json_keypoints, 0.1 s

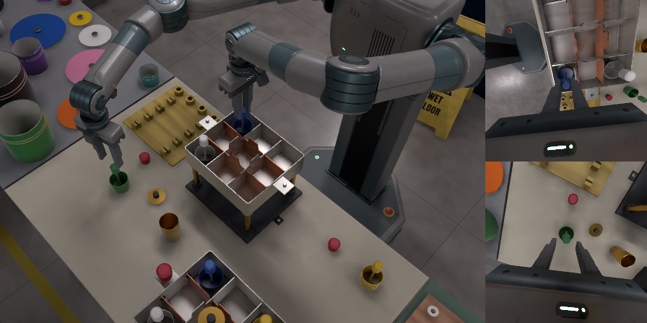R 784 -359 953, 1 0 -100, -26 97 0, 50. L 446 -163 1050, 0 0 -100, 100 -1 0, 23. Base. Camera 1089 481 2111, -40 -40 -82, -71 70 1
{"right": {"points": [783.1, -359.1, 1073.5, 792.9, -392.6, 953.5, 774.6, -325.0, 953.5]}, "left": {"points": [445.2, -163.7, 1169.8, 467.2, -163.7, 1049.9, 424.1, -163.1, 1049.7]}, "base": [0.0, 0.0, 0.000]}

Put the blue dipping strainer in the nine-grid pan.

{"left": {"points": [445.2, -163.5, 1169.8, 476.0, -163.5, 1049.9, 414.9, -162.7, 1049.7]}}
